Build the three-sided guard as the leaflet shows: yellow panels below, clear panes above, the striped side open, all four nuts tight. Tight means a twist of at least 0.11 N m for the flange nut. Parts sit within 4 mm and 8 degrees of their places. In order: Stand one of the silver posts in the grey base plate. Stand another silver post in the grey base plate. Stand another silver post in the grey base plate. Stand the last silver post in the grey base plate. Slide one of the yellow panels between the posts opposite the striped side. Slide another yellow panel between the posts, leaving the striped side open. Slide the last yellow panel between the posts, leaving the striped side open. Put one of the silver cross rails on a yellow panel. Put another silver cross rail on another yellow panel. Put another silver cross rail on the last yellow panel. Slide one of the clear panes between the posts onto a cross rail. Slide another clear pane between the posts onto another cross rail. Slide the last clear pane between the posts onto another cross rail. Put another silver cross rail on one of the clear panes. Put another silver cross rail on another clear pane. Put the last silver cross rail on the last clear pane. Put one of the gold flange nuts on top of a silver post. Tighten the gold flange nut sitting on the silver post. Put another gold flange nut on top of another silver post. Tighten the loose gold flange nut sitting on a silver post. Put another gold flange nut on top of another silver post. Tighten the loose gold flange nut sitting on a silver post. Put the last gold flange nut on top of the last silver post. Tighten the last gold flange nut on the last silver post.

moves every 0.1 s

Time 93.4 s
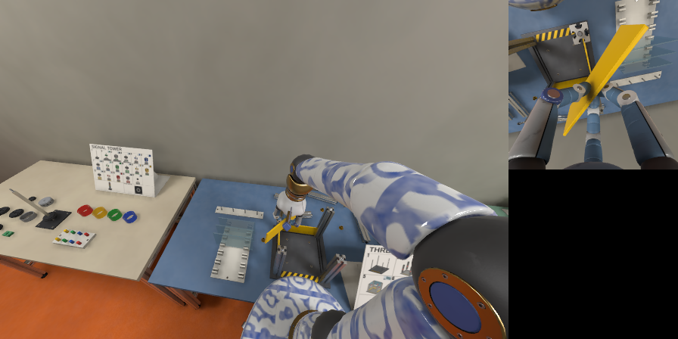C542 R528630333492600504432492573001t500488647i505504647m494504646e541530258

R540493500498481499500
R540493500499481499500
R541493500499481499500
R543493500499481499500
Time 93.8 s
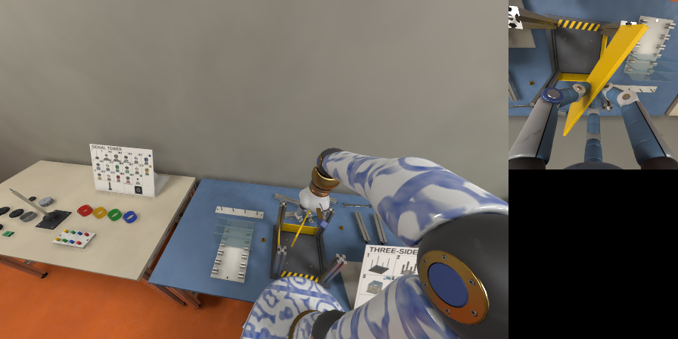C542 R546627332492600500414493551001t500488647i505504647m494504646e543530259

R546493500499481499500
R548494500499481499500
R551498501499481498500
R550503501499483498500
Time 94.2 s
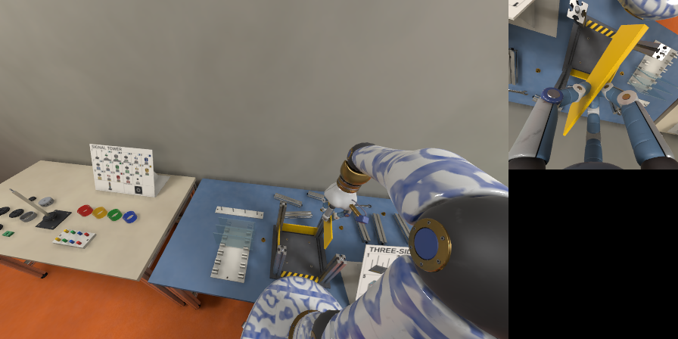C542 R566625332493600496403494526001t500488647i505504647m494504646e544531264

R536511500500488499500
R519516499500494499500
R508512500
R503505500500499499500
